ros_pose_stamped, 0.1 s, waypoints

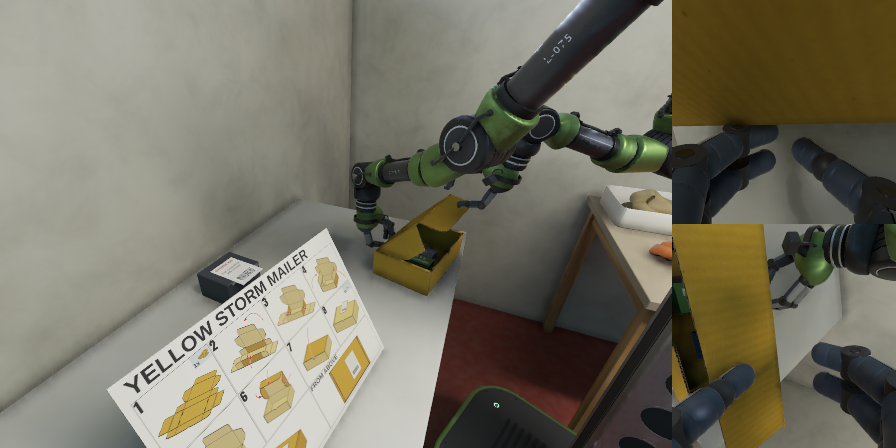R 387 4 255, 75 13 -64, 63 11 77, 40, tips 0 -29 145, 12 27 146, -12 28 146. L 562 65 59, -15 -54 -83, 8 83 -55, 10, tips 0 14 146, 12 -13 146, -12 -13 146. Base. Camera 43 762 582, 64 -60 -48, -68 -73 0
right_pose: {position: {x: 0.3867, y: 0.0040, z: 0.2547}, orientation: {x: 0.584, y: 0.693, z: 0.323, w: 0.272}}
right_gripper: {position: 0.0397}
right_thumb: {thumb_x: 0.0000, thumb_y: -0.0292, thumb_z: 0.1454}
right_index: {index_x: 0.0115, index_y: 0.0275, index_z: 0.1462}
right_middle: {middle_x: -0.0115, middle_y: 0.0276, middle_z: 0.1462}
left_pose: {position: {x: 0.5623, y: 0.0655, z: 0.0593}, orientation: {x: -0.059, y: -0.955, z: 0.285, w: 0.058}}
left_gripper: {position: 0.0095}
left_thumb: {thumb_x: 0.0000, thumb_y: 0.0140, thumb_z: 0.1455}
left_index: {index_x: 0.0115, index_y: -0.0126, index_z: 0.1463}
left_middle: {middle_x: -0.0115, middle_y: -0.0126, middle_z: 0.1462}
base: {forward: 0.0000, left: 0.0000, turn_left: 0.000}

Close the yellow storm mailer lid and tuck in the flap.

right_pose: {position: {x: 0.3915, y: 0.0045, z: 0.1846}, orientation: {x: 0.596, y: 0.709, z: 0.287, w: 0.244}}
right_gripper: {position: 0.0384}
right_thumb: {thumb_x: 0.0000, thumb_y: -0.0293, thumb_z: 0.1454}
right_middle: {middle_x: -0.0115, middle_y: 0.0271, middle_z: 0.1463}
left_pose: {position: {x: 0.5628, y: 0.0657, z: 0.0595}, orientation: {x: -0.057, y: -0.955, z: 0.285, w: 0.061}}
left_gripper: {position: 0.0099}
left_thumb: {thumb_x: 0.0000, thumb_y: 0.0143, thumb_z: 0.1456}
left_index: {index_x: 0.0115, index_y: -0.0132, index_z: 0.1463}
left_middle: {middle_x: -0.0115, middle_y: -0.0130, middle_z: 0.1463}
